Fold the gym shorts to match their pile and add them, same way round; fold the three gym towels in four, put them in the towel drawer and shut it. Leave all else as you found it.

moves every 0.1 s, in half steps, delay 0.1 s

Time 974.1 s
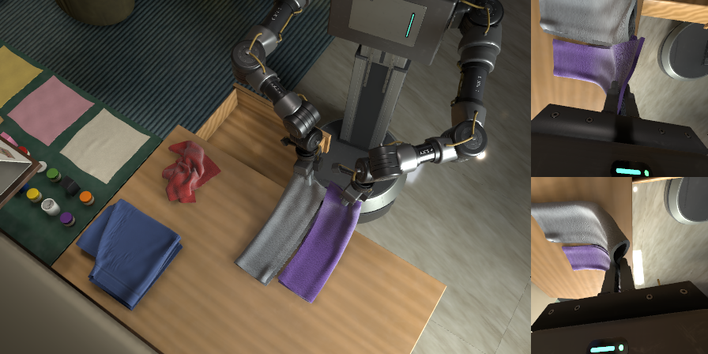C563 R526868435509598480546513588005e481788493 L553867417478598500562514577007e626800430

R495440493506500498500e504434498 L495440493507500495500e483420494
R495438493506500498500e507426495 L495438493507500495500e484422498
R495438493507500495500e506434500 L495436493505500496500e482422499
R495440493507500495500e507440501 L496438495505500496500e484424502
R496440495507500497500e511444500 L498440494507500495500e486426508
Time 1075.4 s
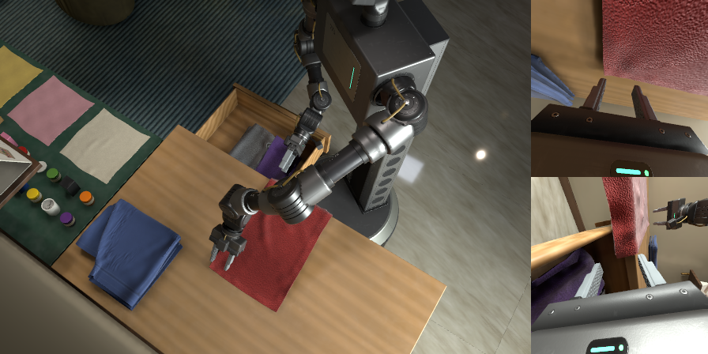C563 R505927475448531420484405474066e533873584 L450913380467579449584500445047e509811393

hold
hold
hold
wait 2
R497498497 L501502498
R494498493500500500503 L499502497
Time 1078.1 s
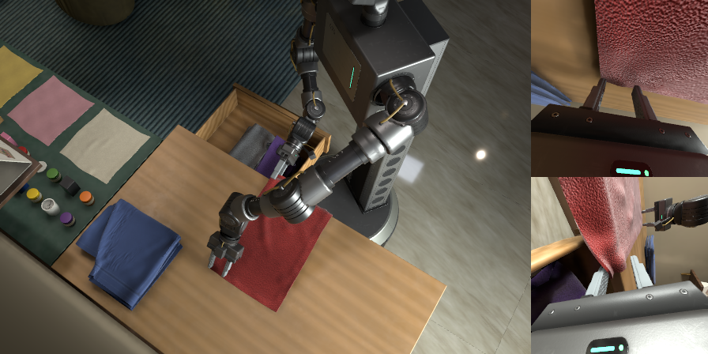C563 R497920464448531420483405474039e529875577 L448920377467579449584500445047e510818395

R505484504 L500506500
R501490503
L500506500
R500498500
hold
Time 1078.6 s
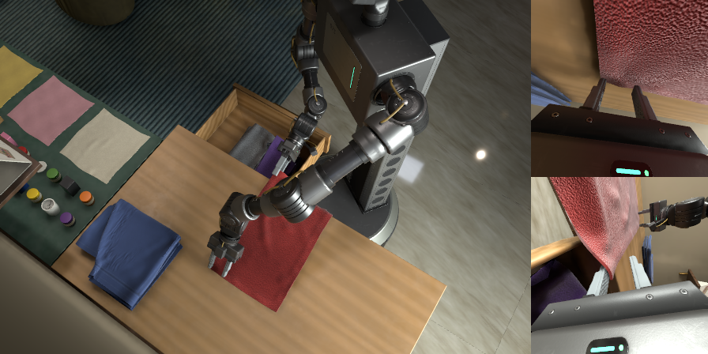C563 R498917465448531421483405474036e529874578 L448920377466579448584500445047e510818396

hold
hold
R498502499500500500497 L501506498502500501496
R500504500 L503506497502500501490
R500504500500500500496
R500504500500500500493 L506506496500500500490
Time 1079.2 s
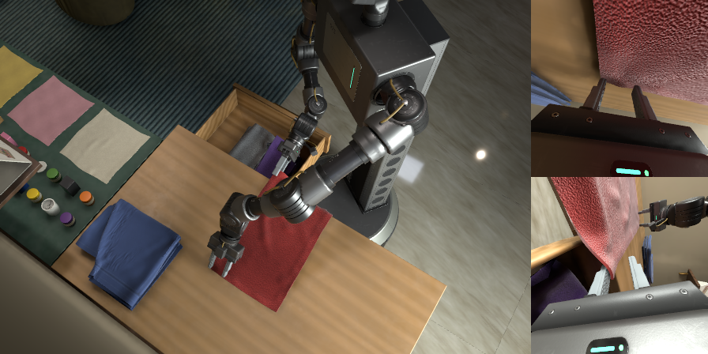C563 R498917465448531421483405474026e529874578 L448920377466579448584500445046e510818395

R500504500 L507506494
R500504500500500500497 L507506494501500498490
R500504500 L505506498503500499490
R500504500500500500496 L505506498502500501490
R500504500 L503506497
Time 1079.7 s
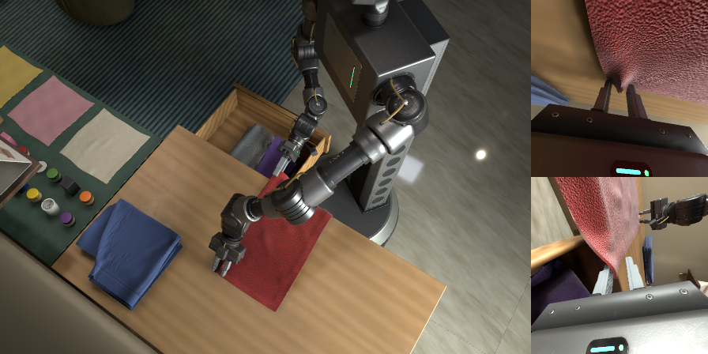C563 R499918465448531420483405474019e529874578 L450920376466578448584500445024e511818394

R500504500500500500497 L504506495501500498493
R500504500 L506506496
R500504500500500500496 L505506498501500498496
R500504500 L506506496
R500504500500500500497 L506506496502500501496
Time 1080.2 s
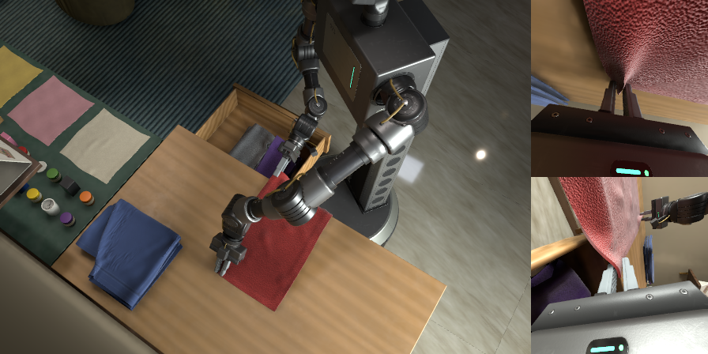C563 R499919465448531420483405474012e530874578 L450920376466579448584500445013e511817393

R502504501 L507506494
R502504501 L506506496501500498497
R500504500 L506506496
L503506497501500498504
hold
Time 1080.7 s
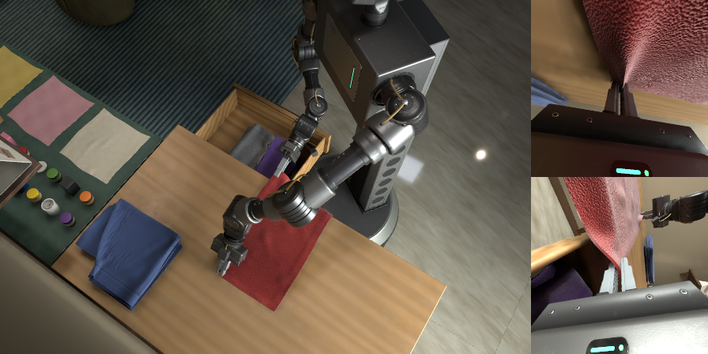C563 R499920466448531420483405474008e530874578 L451920375466579448584500445005e512817392

R500500500500500500495 L503506499500500500495
hold
hold
R499500497
hold
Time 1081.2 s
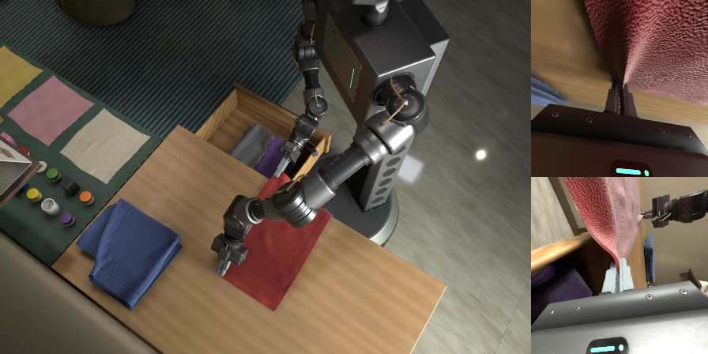C563 R499920466448531420483405474003e530874578 L451920375466578448584500445004e512817392

hold
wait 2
R500494500503498503500 L503500497
R502486501507496509500 L503494497
R504478500511492516500 L504484495502502501500
R507474499513490521500 L507476494
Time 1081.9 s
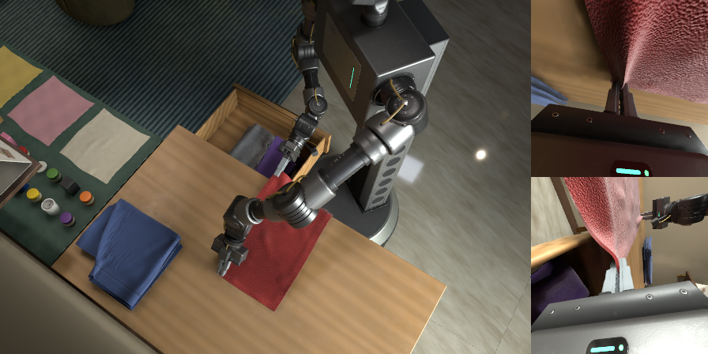C563 R499917466449531420492405468003e529874579 L452918375465579449583501444004e513816390

R508470497516488524500e481496505 L509472493
R511468496517488527500e479496504 L509472495
R509468495518486528500 L509476493502500501500
R509470493518486528500 L509478493501502503500
R512470492516486529500 L510482491
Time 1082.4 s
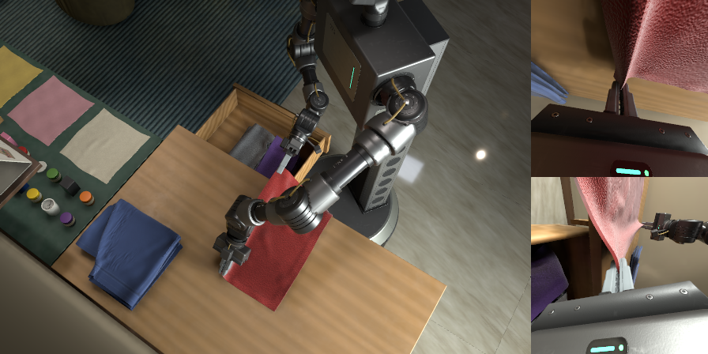C563 R502909464451532419518413455003e524873580 L454911373464579450583502444004e515810384

R512472492516486529500 L513484490
R514474493517486527500 L513484490502500501500
R515476491517486527500 L512484492
R515478491517486527500 L512488492502502501500
R516478489516486529500 L513488490501502503500
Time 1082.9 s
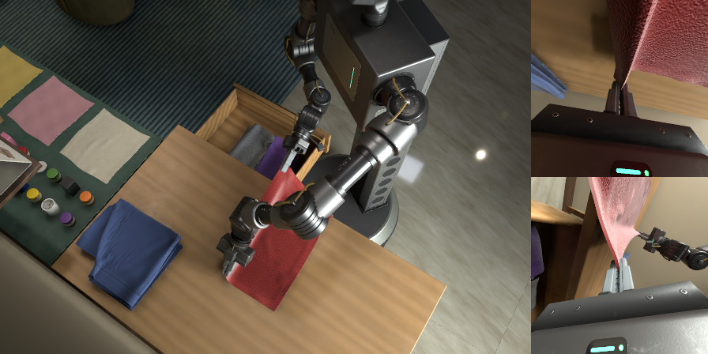C563 R506902462453532418544428447003e523873579 L458908371463579451582503443004e518806379

R518478488516486529500 L513486490
R518478488516486529500 L513486490
R521480487516486529500 L513488490
R521484487516486529500e497504481 L515490491501502503500
R522486485516488529500e498504480 L515490491e524496475
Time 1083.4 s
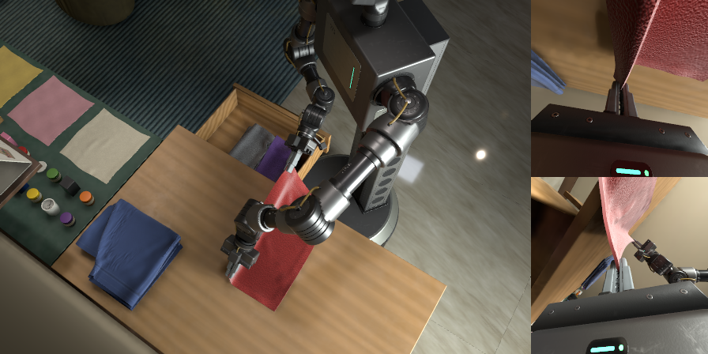C563 R510898459455532417565448445003e522874576 L461905369461579452582505442004e521803374

R524486484517486527500 L516492489e525502478
R526488485517486527500 L516492489502502501500e527502477
R526492485516486529500 L516494487e527500477
R527492483516486529500 L518494488501502503500e527498479
R530494480516486529500 L519494486
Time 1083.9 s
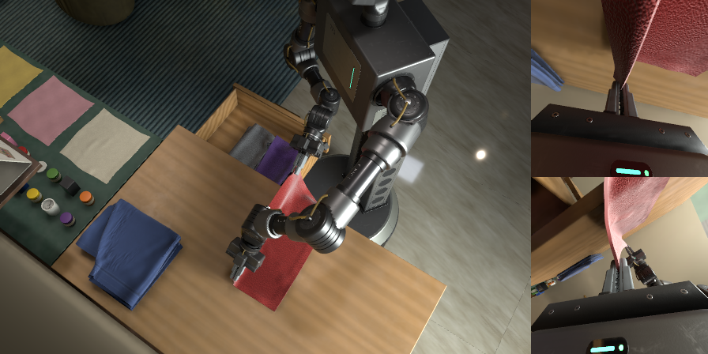C563 R517895455457533416582475448003e523875570 L465903366460579453581506441004e528803368

R533496479514486528500 L519494486501502503500
R533496479514486528500 L519496486
R532498481514486528500 L521498487
R532500481516486529500 L521500487501502503500
R532502481516486529500 L519500486
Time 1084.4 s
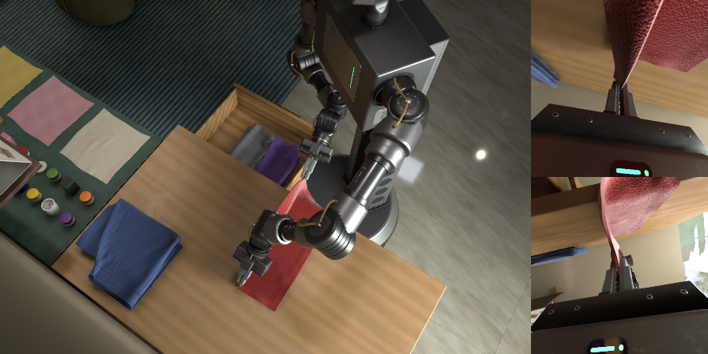C563 R526894449459534415591506459003e527875564 L471902362458578454580508440004e534801363

R533504479513486530500 L520502485e530502480
R530508480513486530500 L520504485502502501500e534510482
R530508482514484528500 L521506487e534510482
R527510483514486528500 L518506488501502503500
R527510483514486528500 L517506490
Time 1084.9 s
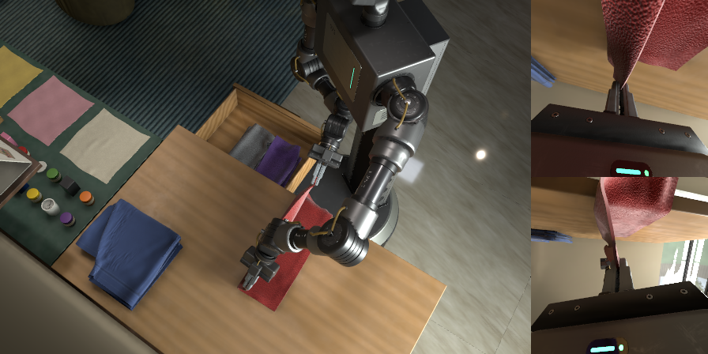C563 R533896444461534414591532472003e530876558 L475903358457578455579509440004e541802359

R524512484513486530500 L516508489
R523512486513484530500 L515508491501502503500
R523514488513484530500e496496479 L515510491
R521516487513486530500e496496479 L515512491e523510493
R519516486513486530500 L513514490e525516493
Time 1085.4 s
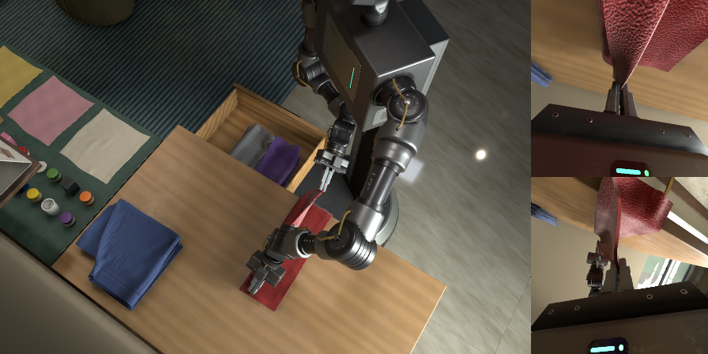C563 R539900440464534413581558489003e531876552 L479905356456578456579510439004e546803357

R518518488514486528500 L513514490e522516494
R520518489512484527500 L513512490501502503500
R517518490511484529500 L512512492
R515518491511486529500 L509510493
R515520491513486530500 L509512493
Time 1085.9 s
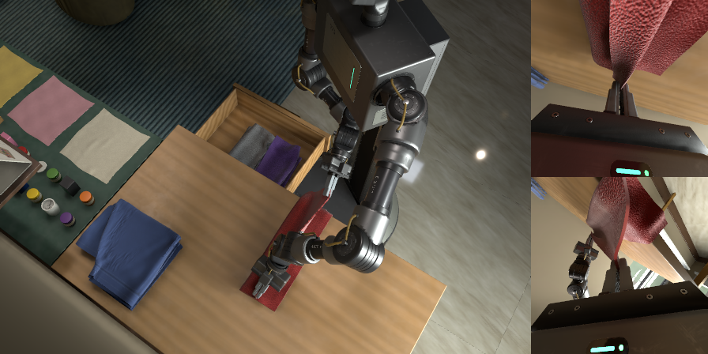C563 R543904437466535413564577506003e531875548 L482909354455578456578511438004e550806356

R515520491512484532500 L509512493
R514520493511484531500 L511512494
R512522492511486529500 L509512493
R514522493511486529500 L509514493
R514522493511484529500 L509516493
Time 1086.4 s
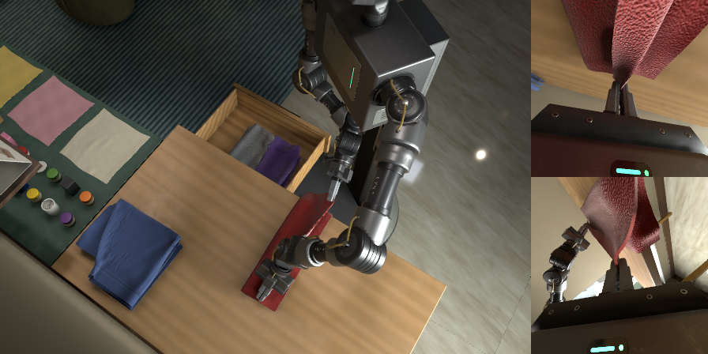C563 R547910435468535412539589521003e531874543 L485912352455578456578511439004e552808356

R514524493511484529500 L511518494e513516499
R512524492512486527500 L509518493e518520499
R512522492509488524500 L509518493e515518500
R509516495506490520500 L508516497e508512501
R505512498504492515500 L505512498
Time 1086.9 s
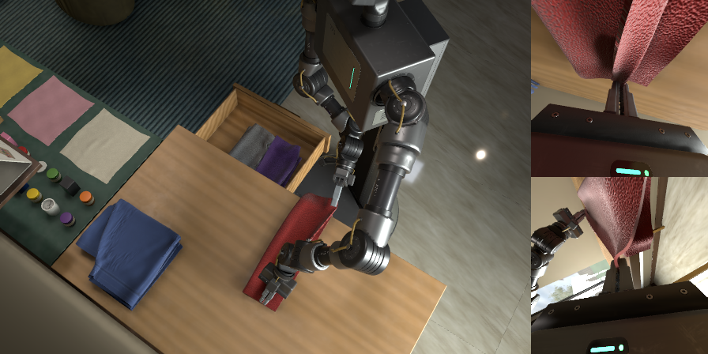C563 R550916433470536411513593533003e532874539 L488917350455578456578511439004e555812356

R503506499503496508500 L503508499
hold
R502500501
hold
hold
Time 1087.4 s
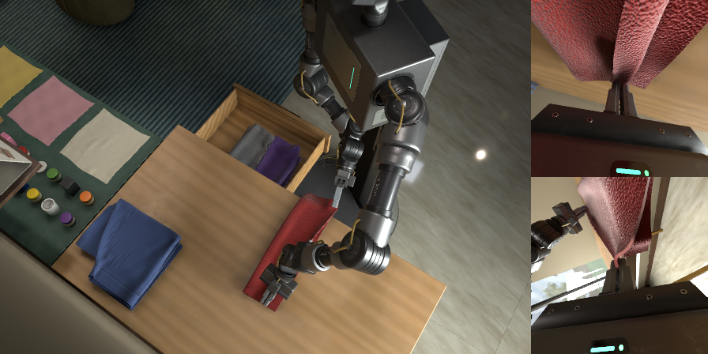C563 R550917433471536411511593534003e532874539 L488918350455578456578511439004e555812356

hold
L499502502
L497502503
hold
L494500504
L494500504
L494502504
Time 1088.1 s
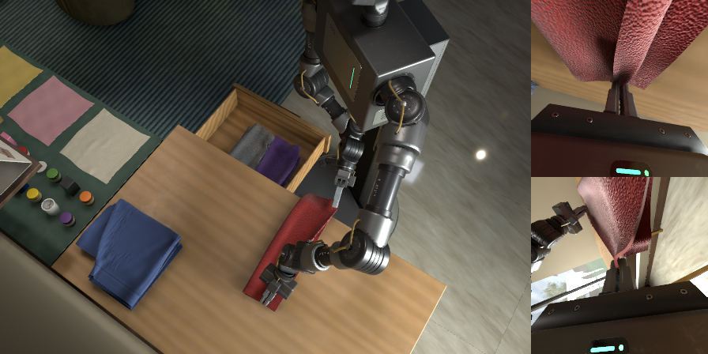C563 R550916433471536411511593534003e532874539 L487918350455578456578511439004e554812356

hold
hold
hold
L497500501500500500512
hold
hold
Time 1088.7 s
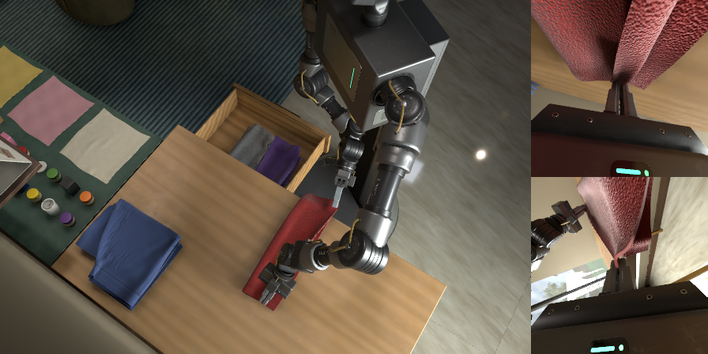C563 R550917433471536411511593534003e532874539 L487918351455578456578511439016e554813356

hold
L500500500
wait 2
L503496499500500500505
L506490496500500500514
L509482495
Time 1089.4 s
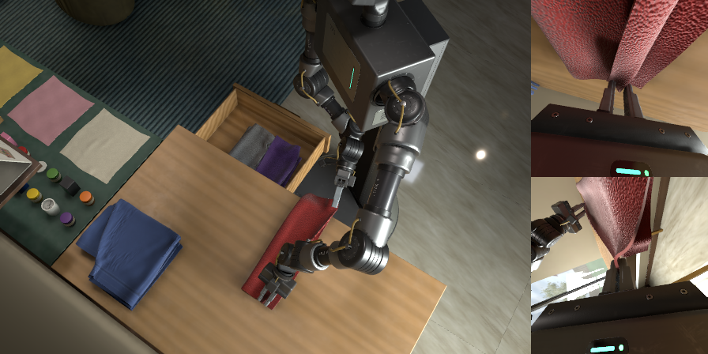C563 R550917433471536411511593534003e532874539 L487917350455578456578511439024e554812356

L511476494500500500512
L514472493
L516470494500500500505
L517468496
L516468498
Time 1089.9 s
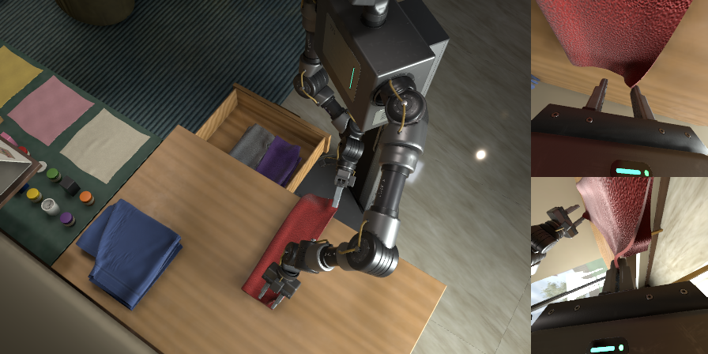C563 R550917433471536411511593534003e532874539 L491909349455578456578511439041e560807352

L515466500
L516468503500500500503
L517468505
L515470506
R500500500 L515472506
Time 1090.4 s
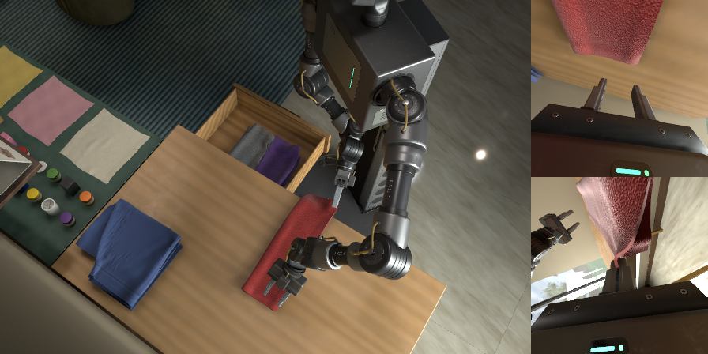C563 R550916433471536411511593534003e532874539 L495901350455578456578511438044e566802349

L515474506
L510478507
L506484507
hold
L502498501
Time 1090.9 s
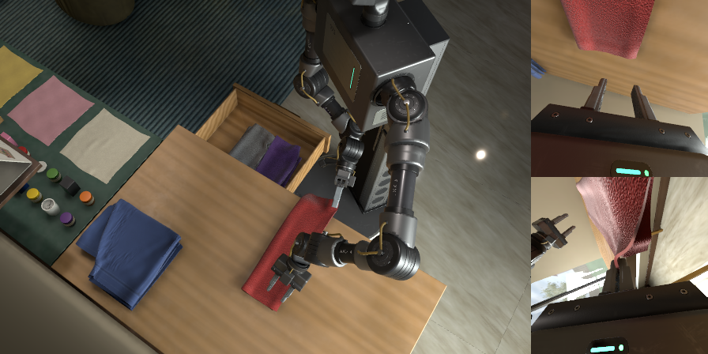C563 R550917433471536411511593534003e532874539 L498896351455578456578511438044e569799348

hold
hold
R500502500e510500507
R502506501e516502509
R502508501e516502509
R502506501e512502507
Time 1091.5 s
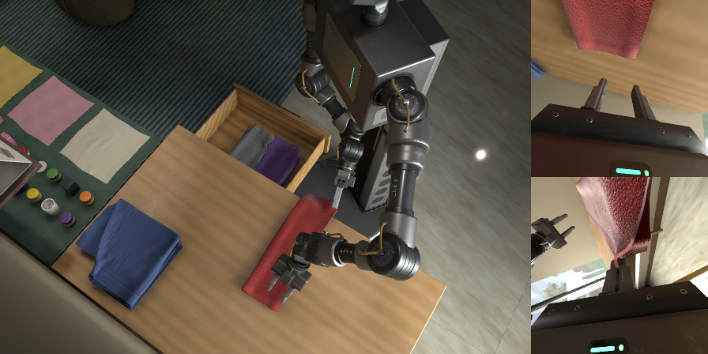C563 R550918433471536411511593534003e534874540 L498897351455578456578511439044e569799348

R500504500
R502506501
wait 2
R500500500
hold
R500500500500500500513
hold
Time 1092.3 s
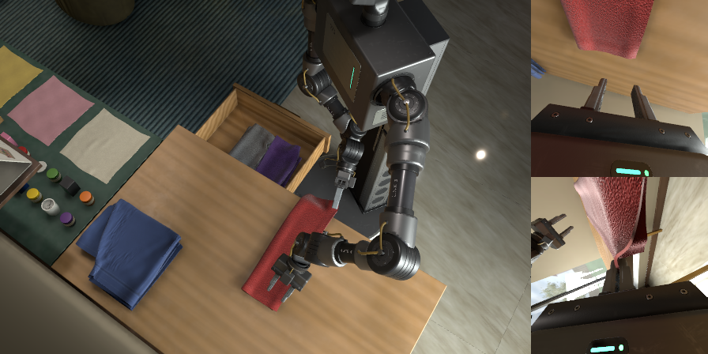C563 R550919432471536411511593534003e536874541 L498897351455578456578511439044e569799348

hold
hold
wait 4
R504496511500500500503 L502498505
R509492524500500500507 L507496509
R511486535 L510492517
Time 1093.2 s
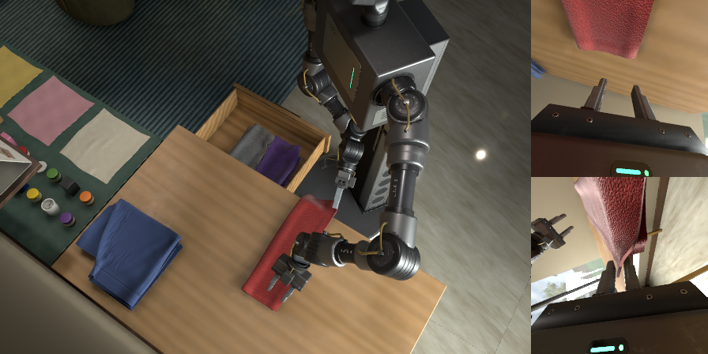C563 R551918434471536411511593534023e536874542 L498896352455578456578511439044e570799348

R506480542500502500506 L516490524
R494472548500506500500 L519488532
R478468550500510500506 L523488536e503496499
R464464552502512501500 L524488539e501496498
R455464553502512501506 L524488539e501498498
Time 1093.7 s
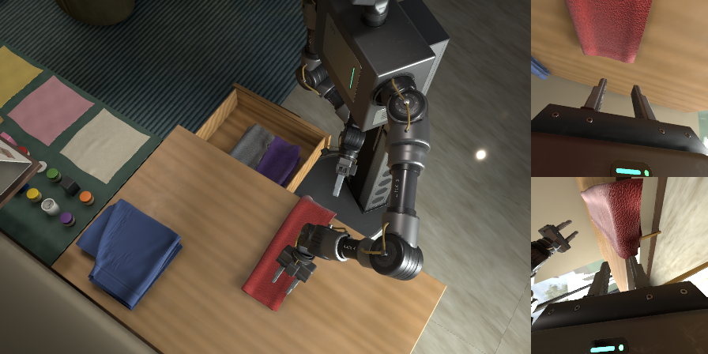C563 R550912445467537413513593534035e533876552 L503894359455578456578511438044e571798348

R449468547501512498500 L523488536501502498500e500498500
R444474543501514498503e493500547 L522490536503502499500
R442480538500518500500e512500549 L519492532503504499500
R441484535500520500503e524500545 L517496531503508497500
R436486531500522500500e514500532 L516496529504508495500
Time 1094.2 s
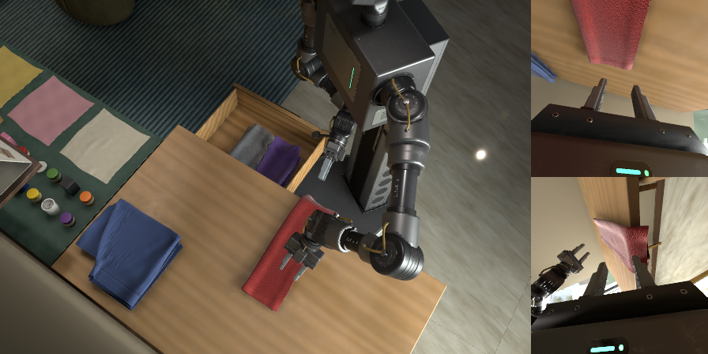C563 R536905457456538419518592533047e532876564 L508891368454579458577511437044e572798348

R433486530500522500500e514500528 L512496527504508495500
R431486529503522499500e522500529 L508496527505510498500
R429488528503520499506e520500524 L508496527505510498500
R430490526502520501500e503500512 L510496528504510495500
R429492523500522500503e501500507 L508496527504508495500
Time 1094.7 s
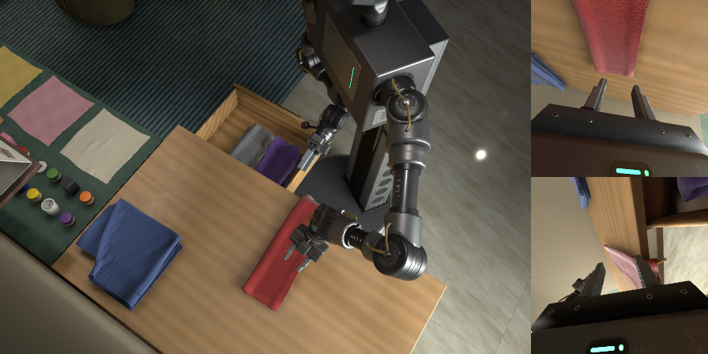C563 R518901465442540429525592531053e535876570 L512890375454582466571512431044e573797347

R427492523501522498500e509498504 L507498525503508497500
R429496522501522498500e522498505 L507498523503510497500
R432498521502522501500e514500497 L509498524505510498500
R436498518502522501503 L509498524505510498500
R430498515500522500500 L507498523503510497500
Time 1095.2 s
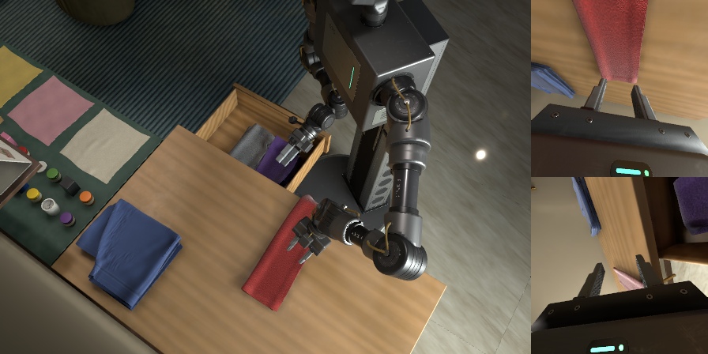C563 R498900471429541443532591526059e537876570 L514889382453584473565512425044e574797347

R429498513500520500500e511502481 L506498522503510497500
R428498510500522500500e513502475 L504496521505510498500
R430498506502522501503 L506496520504510500500
R429498504502522501500 L506498520503510499500
R429500502502520501500e493502460 L506500520503510497500
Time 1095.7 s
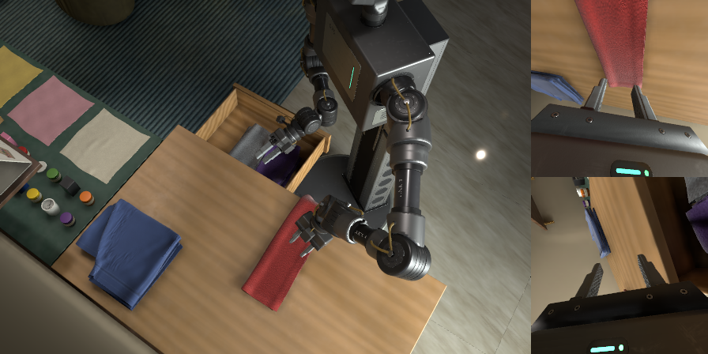C563 R481900473420541456535591520062e537876563 L516889387453586480559514420044e576797347

R432500501500520500500 L503498519505510498500
R439498500500518500500 L504498517503510499500
R452498499500514500500 L503498512503508499500
R468500499500510500503 L503500508
R483500499500506500500
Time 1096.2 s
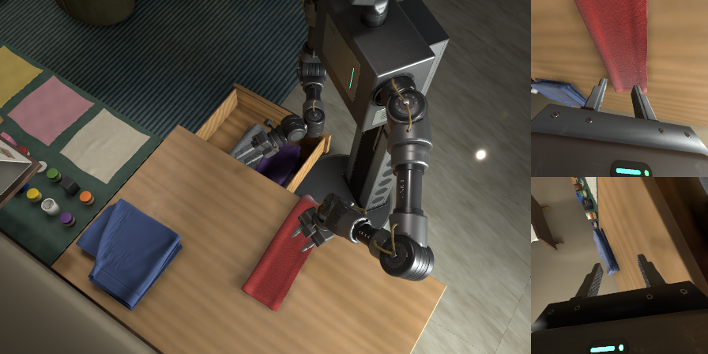C563 R466900473414541469538591515062e534876554 L516888391453587486553515416044e577797347

hold
hold
hold
hold
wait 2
B500500505
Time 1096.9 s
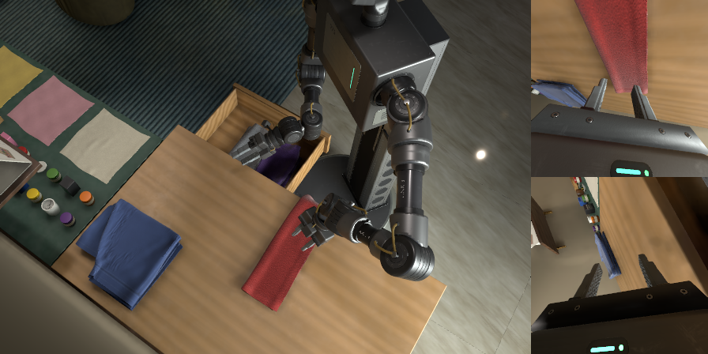C563 R464900473414541471538591515065e534876553 L517889391453587486553515416044e577797347

B500500515
B500500527
R501498498 L503500499 B500500537
B500500547
L503500499 B500500556
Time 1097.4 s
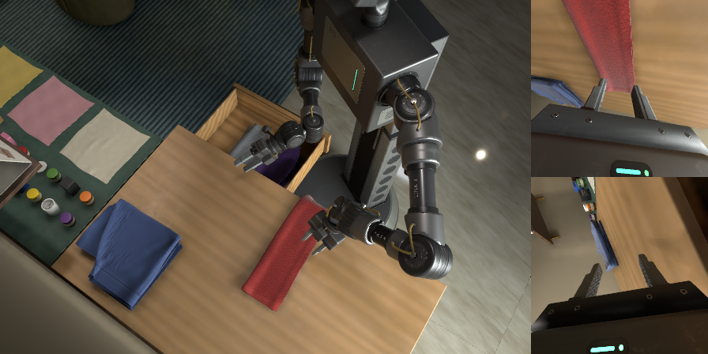C563 R470900459418541460536591519065e529876548 L532889384455587480563515424044e594797348

B500500564
R503500499 L502498501 B500500570
B500500574
B500500578
L502500501 B500500580
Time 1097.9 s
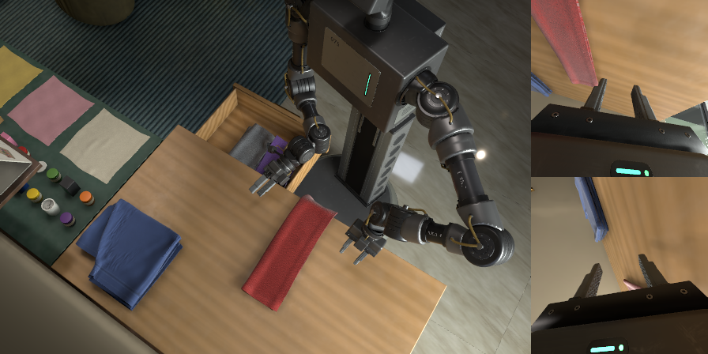C563 R485900434430541442531591527065e521876534 L563888377461587470579515441044e635797358

B500500581
B500500580
B500500577
B500500574
B500500567
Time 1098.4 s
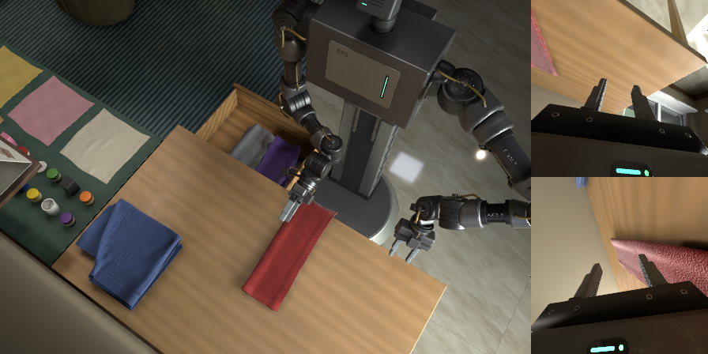C563 R510900410450541424521591535065e515876516 L601889378471587460593515466044e676797381

B500500561
B500500553
R498500501 B500500544
L497500499 B500500534
B500500523
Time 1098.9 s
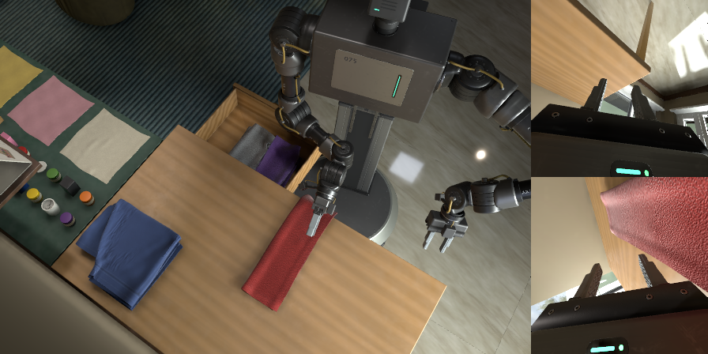C563 R530899399465541416514591539065e515876504 L626889385479587455598516485044e698797401

R496500501 B500500513
L498500499 B497500504
B488500500
L499498502 B474500499
B461500500
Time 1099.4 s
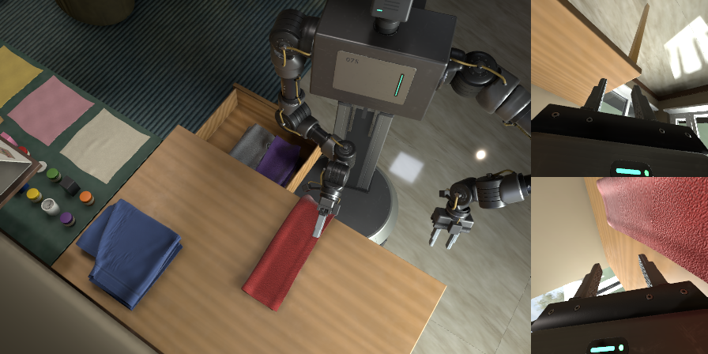C563 R532900402467542415514591539065e516876508 L628889389480587455598515487044e702797408

B451500500
B443500501
B437500501
B438500501
B440500501
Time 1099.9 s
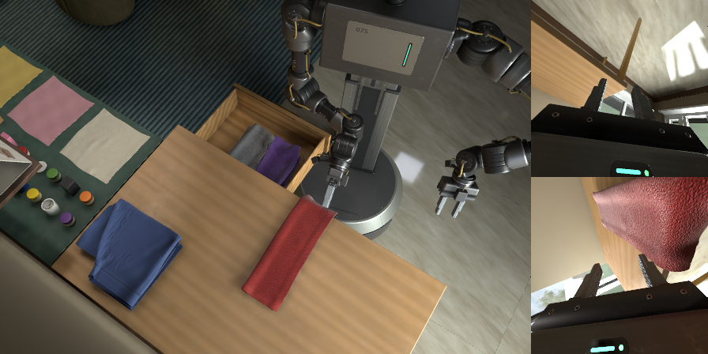C563 R543899435467541415513591539065e526876536 L639888423480587455598515487044e711797437

B444500501
L499500498 B453500501
B463500501
B476500500
B489500500
